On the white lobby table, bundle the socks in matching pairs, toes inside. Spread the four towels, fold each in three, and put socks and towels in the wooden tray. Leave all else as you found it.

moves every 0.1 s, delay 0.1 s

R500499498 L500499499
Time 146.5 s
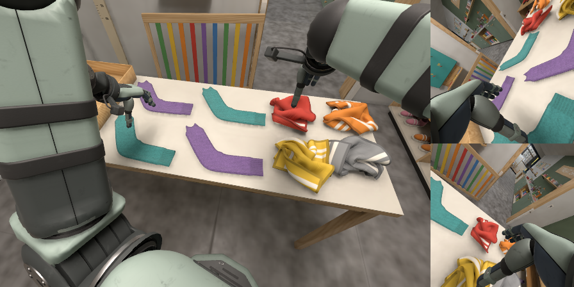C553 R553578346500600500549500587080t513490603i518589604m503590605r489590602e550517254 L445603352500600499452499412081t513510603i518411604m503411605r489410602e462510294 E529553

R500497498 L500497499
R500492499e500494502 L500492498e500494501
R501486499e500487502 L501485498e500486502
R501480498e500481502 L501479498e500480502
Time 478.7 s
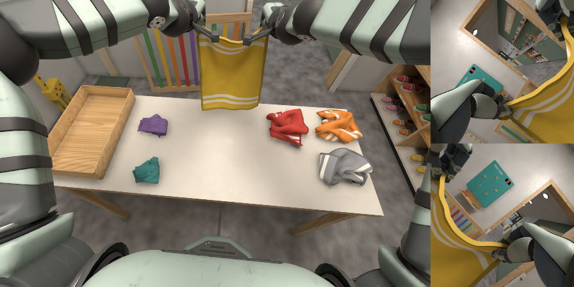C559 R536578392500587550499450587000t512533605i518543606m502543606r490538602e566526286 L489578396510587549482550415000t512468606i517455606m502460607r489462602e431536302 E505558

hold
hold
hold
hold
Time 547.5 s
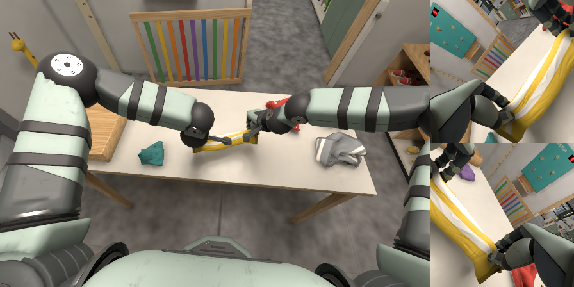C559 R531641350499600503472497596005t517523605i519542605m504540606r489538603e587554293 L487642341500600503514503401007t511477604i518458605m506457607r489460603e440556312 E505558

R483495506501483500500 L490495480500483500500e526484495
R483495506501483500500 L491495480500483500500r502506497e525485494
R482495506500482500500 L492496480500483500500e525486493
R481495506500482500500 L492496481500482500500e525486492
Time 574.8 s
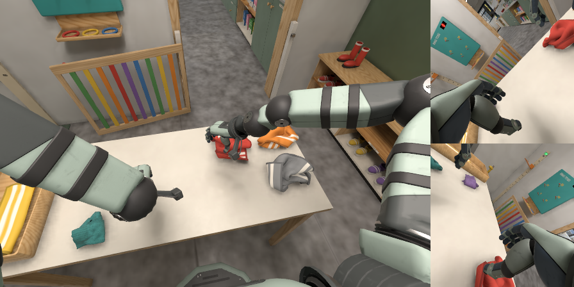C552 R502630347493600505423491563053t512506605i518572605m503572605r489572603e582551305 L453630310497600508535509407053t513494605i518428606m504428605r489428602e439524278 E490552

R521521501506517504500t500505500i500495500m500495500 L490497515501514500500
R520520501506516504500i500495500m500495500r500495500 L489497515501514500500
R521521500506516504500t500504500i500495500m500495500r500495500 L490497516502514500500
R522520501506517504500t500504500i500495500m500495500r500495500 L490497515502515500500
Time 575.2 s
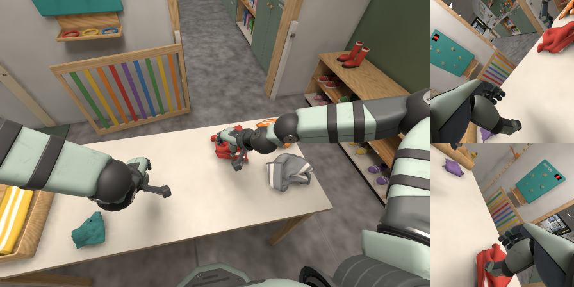C552 R510638348490598515439482577044t512510605i518568605m503568605r489568603e588557304 L450629316498599510518510402053t513494605i518428606m504428605r489428602e420527275 E490552

R522520501506517504500t500504500i500496500r500496500 L491497515502515500500
R522521501506517504500t501500500i500499500m500499500 L490497516501515500500
R521521501506516504500t501506499i500496499m500498499 L490496516501515500500
R520520502506515503500t500501500i500499500m500499500 L490497515502515500500
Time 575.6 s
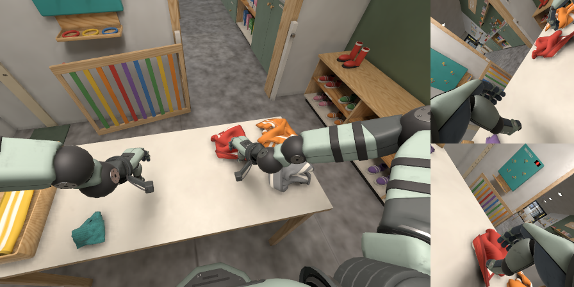C552 R520647349490596526461472588036t513514605i518563605m503563605r489563603e593566303 L446628324501599512497512401053t513494605i518428606m504428605r489428602e400535267 E490552

R515518502505513502500t500503500i500499500 L492497510503515500500
R509515503504510501500t499500500i500501500 L493498505504515499500
R505514504503508501500i500501500e491514506 L493498503504515499500
R504513504503508501500e491514507 L492498503504515499500
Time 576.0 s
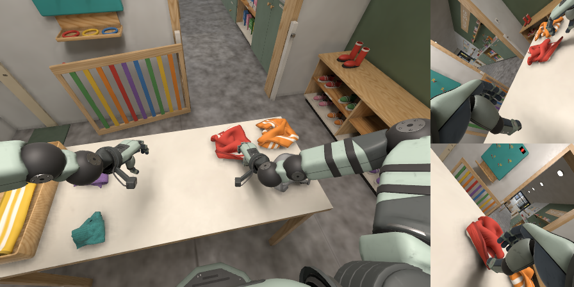C552 R526655350493594535479465591032t513517604i518562605m504562605r489563603e593574304 L442627329505599515476516404053t513494605i518428606m504428605r489428602e388543259 E490552

R505513503503508501500e489512507 L493498504504515499500
R505514503503507500500e487511507 L493497504505515498500
R505514504503507500500e486511508 L493497504505515498500
R505514503503507501500e487512506 L493499502504515499500
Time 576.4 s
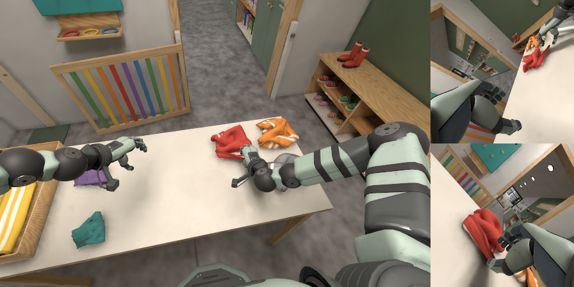C552 R529660353496592539490461591033t512517604i518562605m504562605r489563603e589579306 L439626331511597520456522413053t513494605i518428606m504428605r489428602e382549253 E490552

R503512502502505501500 L494499501503514498500
R502509502 L495499499503512498500
R501508502 L496499498503511498500
R500508501 L496499498503511497500
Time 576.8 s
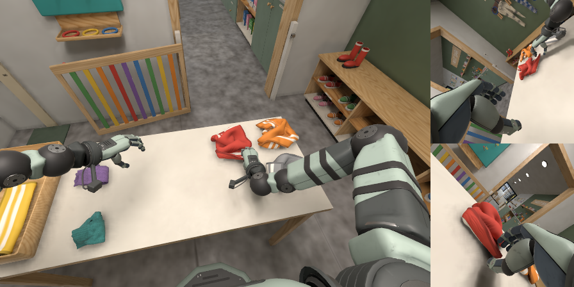C552 R530666354498591542496458591033t512517604i518562605m504562605r489563603e585582308 L436626332518596522440528425053t513494605i518428606m504428605r489428602e380553250 E490552

R500508501 L497500498503512497500
R500507501 L496500499503511498500
R501505500 L498500499502507499500
hold
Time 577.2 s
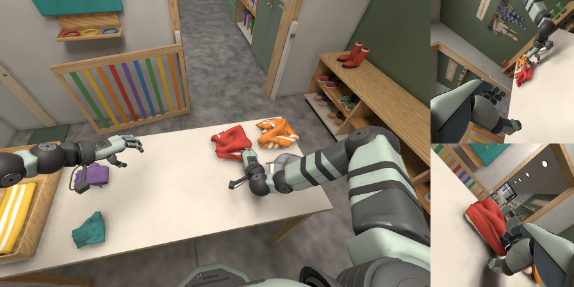C552 R530669355498591542496458591033t512517604i518562605m504562605r489563603e583584309 L435626332525594522430534437053t513494605i518428606m504428605r489428602e379556249 E490552

hold
hold
hold
hold
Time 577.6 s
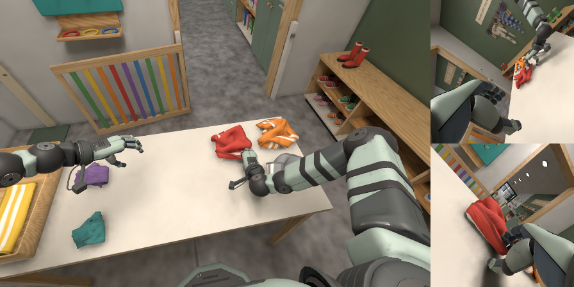C552 R530670355498591542496458591033t512517604i518562605m504562605r489563603e582585309 L435626332526594522429534439053t513494605i518428606m504428605r489428602e379556250 E490552

R501499500 L501499500
hold
hold
R501500499
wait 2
R500500503
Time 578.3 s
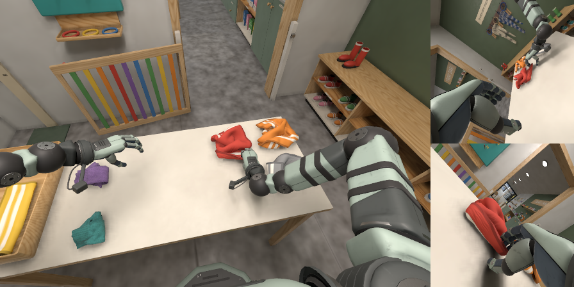C552 R530670356498591542496458591033t512517604i518562605m504562605r489563603e582585309 L435626332526594522429534439053t513494605i518428606m504428605r489428602e379556250 E490552

R500501506
hold
R501500501
hold
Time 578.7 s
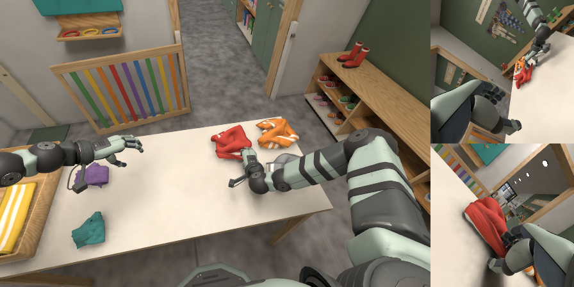C552 R530670358498591542496458591033t512517604i518562605m504562605r489563603e583585309 L435626332526594522429534439053t513494605i518428606m504428605r489428602e379556250 E490552

hold
R500499500t500501500i500499500m500498500r500497500
R500500500t500504500i500496500m500495500r500494500
R501500501
R501500501t500504500i500496500m500495500r500494500
R501500501t500504500i500496500m500495500r500494500
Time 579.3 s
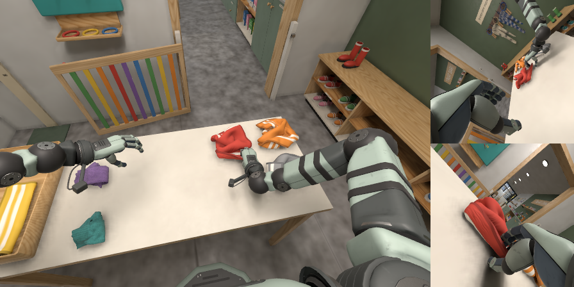C552 R530670358498591542496458591026t512520604i518559605m504558605r489558603e583586309 L435626332526594522429534439053t513494605i518428606m504428605r489428602e379556250 E490552

Ri500496500m500495500r500494500
R500500500t500504500i500496500m500495500r500494500
R500501501t500504500i500496500m500495500r500494499
Rt500504500i500496500m500495500r500494499
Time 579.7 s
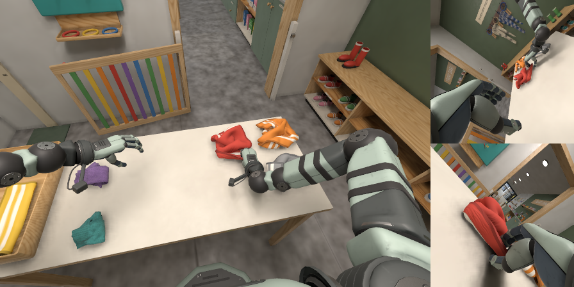C552 R530671359498591542496458591018t513523604i518555605m504553605r489552603e583586309 L435626332526594522429534439053t513494605i518428606m504428605r489428602e379556250 E490552

R500500500t500504500i500496500m500495500r500494500
R500500500t500504500i500495500m500495500r500495500
Rt500504500i500495500m500495500r500495500
Rt500504500i500495500m500495500r500494500
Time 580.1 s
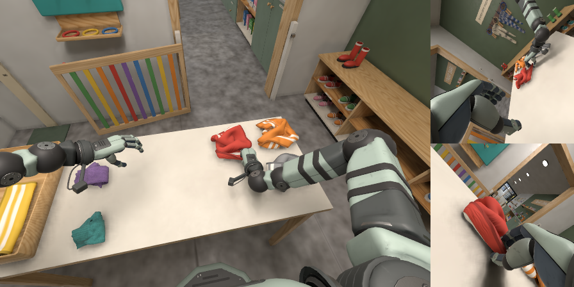C552 R530671359498591542496458591006t513528604i518549605m504546605r489544602e582586309 L435626332526594522429534439053t513494605i518428606m504428605r489428602e379556250 E490552

Rt500504500i500495500m500495500
Rt500505500i500495500m500494500
Rt500506500i500494499
R501499499t500508499i500493498
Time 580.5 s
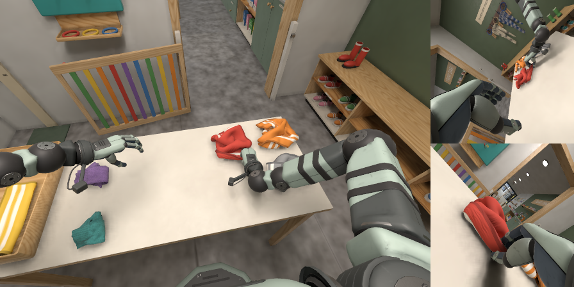C552 R530671359498591542496458591002t512529605i518546606m503542606r489539602e582586309 L435626332526594522429534439053t513494605i518428606m504428605r489428602e379556250 E490552

Rt500506499i500496499
Rt502518494i499490497m501492496
Rt503529487i498484493m501489493
Rt504536482i497480490m501487492
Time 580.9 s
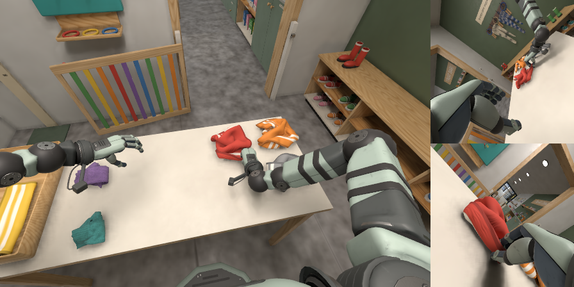C552 R530671359498591542496458591001t512529606i518544606m503542607r489539602e583586309 L435626332526594522429534439053t513494605i518428606m504428605r489428602e379556250 E490552

Rt504535482
hold
hold
R500491497i497481491
R499483495
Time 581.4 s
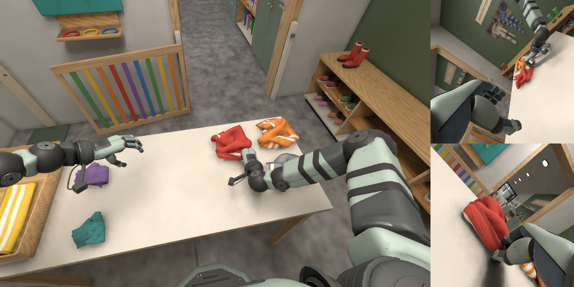C552 R530671359498591542496458591000t513530606i519543606m504542607r489539602e583586309 L435626332526594522429534439053t513494605i518428606m504428605r489428602e379556250 E490552

R499478495
R498477494500499499500
R494472491500495499500
R489468488499492500500e517488492
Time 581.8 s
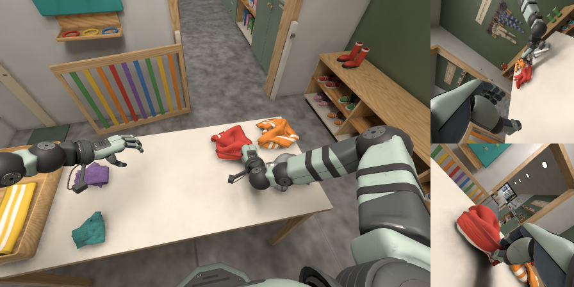C552 R529661357498591542495458591000t513530606i518543606m504542607r489539602e587582307 L435626332526594522429534439053t513494605i518428606m504428605r489428602e379556250 E490552

R486465487498490500500e520490489
R486464486498489500500e519490488
R486463486498489500500e515488491
R485464487499489500500e509487493
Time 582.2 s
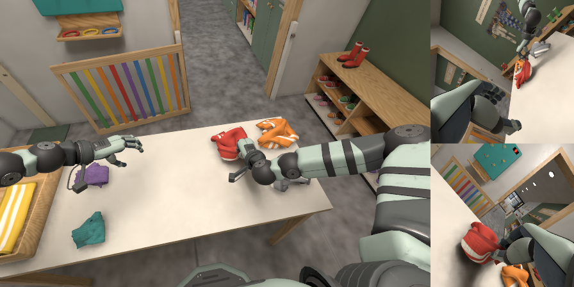C552 R522647352492592539481460590000t513530606i518543606m504542607r489539602e594577303 L435626332526594522429534439053t513494605i518428606m504428605r489428602e379556250 E490552

R485465487499489499500
R485466487498489499500
R484468487498491499500
R481470486499492499500
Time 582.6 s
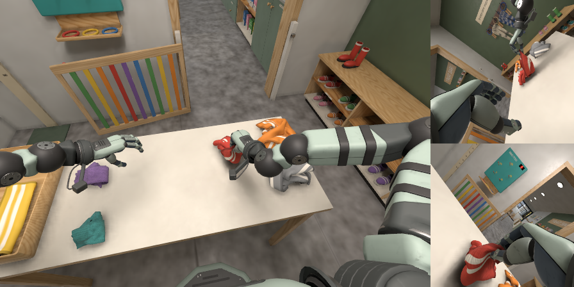C552 R516632347487593535467462587000t513530606i518544606m504542607r489539602e596569301 L435626332526594522429534439053t513494605i518428606m504428605r489428602e379556250 E490552

R480471486499493499500
R480472486499493499500
R479471487499493499500
R479472486499493499500e485479503
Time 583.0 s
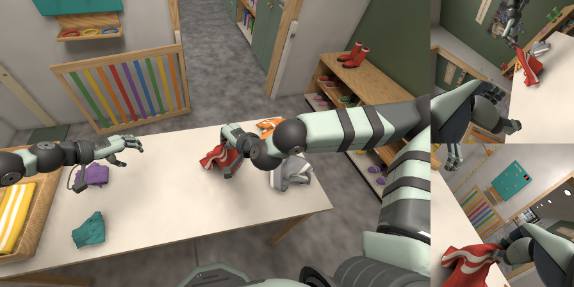C552 R507620341484593532458464583000t513530606i518544606m504542607r489539602e590559303 L435626332526594522429534439053t513494605i518428606m504428605r489428602e379556250 E490552

R480472486499493499500
R480471486499493500500
R479471487499493500500
R480472487499493500500
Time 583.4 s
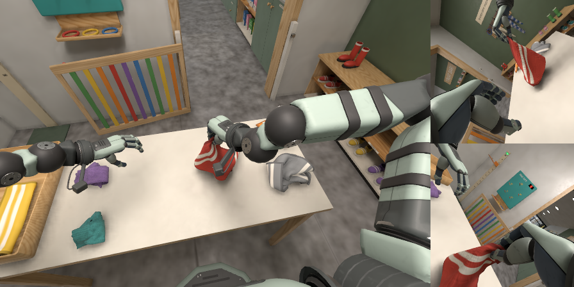C552 R498608336481594529450465579000t513530606i518544606m504542607r489539602e584549304 L435626332526594522429534439053t513494605i518428606m504428605r489428602e379556250 E490552

R482475489500494499500
R485478491500495500500
R486479492500496500500
R487480492500496500500
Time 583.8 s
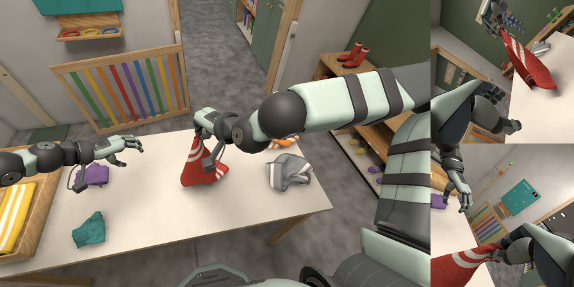C552 R489597332480594527442466574000t514530606i518544606m504542607r489539602e578540302 L435626332526594522429534439053t513494605i518428606m504428605r489428602e379556250 E490552

R487480492500496500500
R487481493500496500500e493494499
R492488495
hold
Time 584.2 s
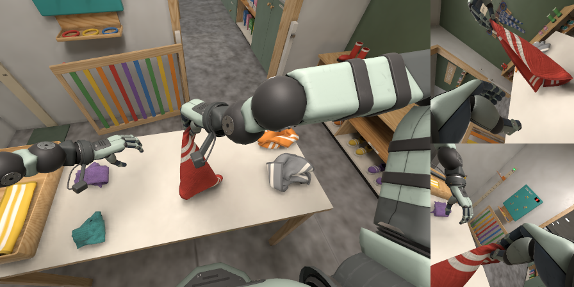C552 R484590330479594526439466572000t514530606i518544606m504542607r489539602e575536301 L435626332526594523429534439053t513494605i518428606m504428605r489428602e379556250 E490552

hold
R502499499
hold
hold
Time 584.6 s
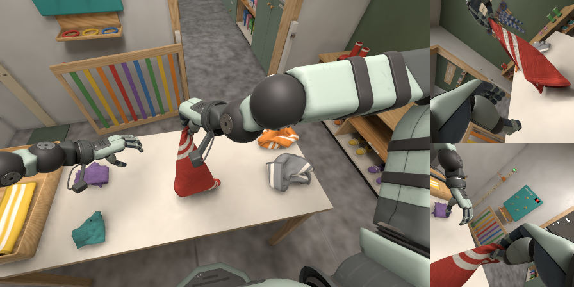C552 R484589330479594526439466572000t514530606i518544606m504542607r489539602e575536301 L435626332526594522429534439053t513494605i518428606m504428605r489428602e379556250 E490552

hold
hold
hold
hold
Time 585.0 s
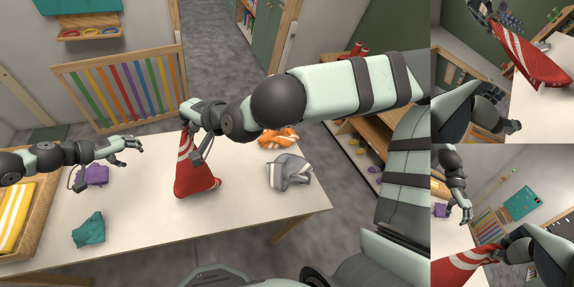C552 R484589330478594526439466572000t514530606i518544606m504542607r489539602e575536301 L435626332526594522429534439053t513494605i518428606m504428605r489428602e379556250 E490552

hold
hold
hold
hold
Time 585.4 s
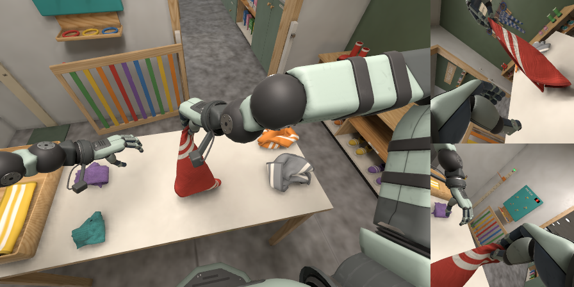C552 R484589330478594526439466572000t514530606i518544606m504542607r489539602e575536301 L435626332526594522429534439053t513494605i518428606m504428605r489428602e379556250 E490552

hold
hold
hold
hold
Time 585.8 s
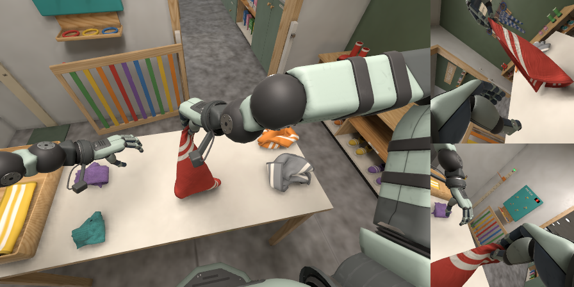C552 R484589330478594526439466572000t514530606i518544606m504542607r489539602e575536301 L435626332526594522429534439053t513494605i518428606m504428605r489428602e379556250 E490552

hold
hold
hold
hold
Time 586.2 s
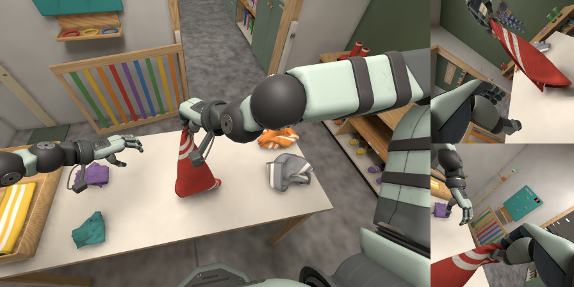C552 R484589330478594526439466572000t514530606i518544606m504542607r489539602e575536301 L435626332526594522429534439053t513494605i518428606m504428605r489428602e379556250 E490552

hold
hold
hold
hold
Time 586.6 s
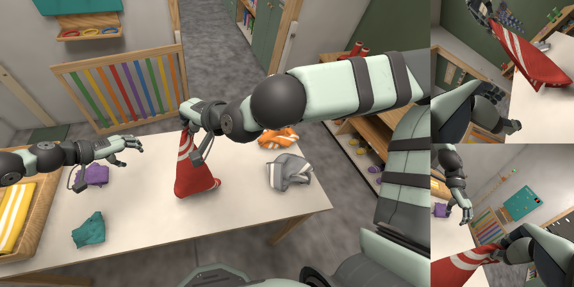C552 R484589330478594526439466572000t514530606i518544606m504542607r489539602e575536301 L435626332526594522429534439053t513494605i518428606m504428605r489428602e379556250 E490552

hold
hold
hold
hold
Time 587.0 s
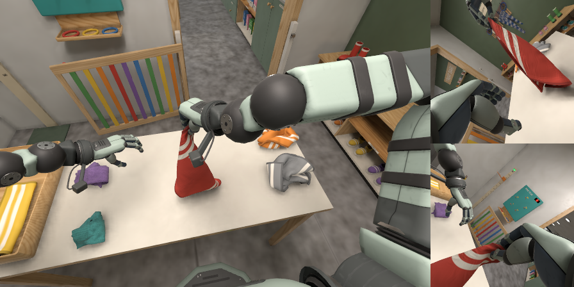C552 R484589330478594526439466572000t514530606i518544606m504542607r489539602e575536301 L435626332526594522429534439053t513494605i518428606m504428605r489428602e379556250 E490552

hold
hold
hold
hold
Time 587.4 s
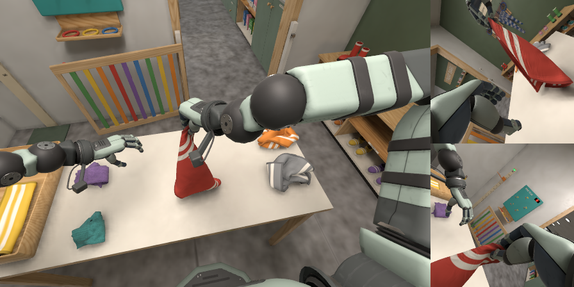C552 R484589330478594526439466572000t514530606i518544606m504542607r489539602e575536301 L435626332526594522429534439053t513494605i518428606m504428605r489428602e379556250 E490552

hold
hold
hold
hold
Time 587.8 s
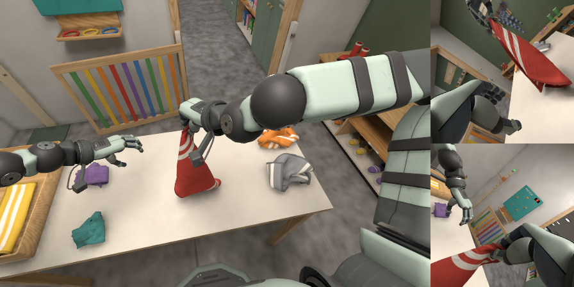C552 R484589330478594526439466572000t514530606i518544606m504542607r489539602e575536301 L435626332526594522429534439053t513494605i518428606m504428605r489428602e379556250 E490552

hold
hold
hold
hold
